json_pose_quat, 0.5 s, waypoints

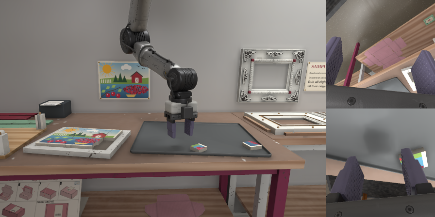R 5 -144 62, 0 0 -100, -94 34 0, 53. L 525 -64 275, 0 0 -100, 0 -100 0, 94. Base. Camera 530 309 292, -68 -70 -21, -71 70 1
{"right": {"position": [0.005, -0.144, 0.062], "rotation": [0.001, -0.576, 0.817, -0.002], "gripper": 0.053}, "left": {"position": [0.525, -0.064, 0.275], "rotation": [0.000, -1.000, 0.000, 0.000], "gripper": 0.094}, "base": [0.000, 0.000, 0.000]}

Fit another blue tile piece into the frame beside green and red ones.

{"right": {"position": [-0.030, -0.092, 0.044], "rotation": [0.001, -0.659, 0.752, 0.001]}, "left": {"position": [0.525, -0.064, 0.276]}}
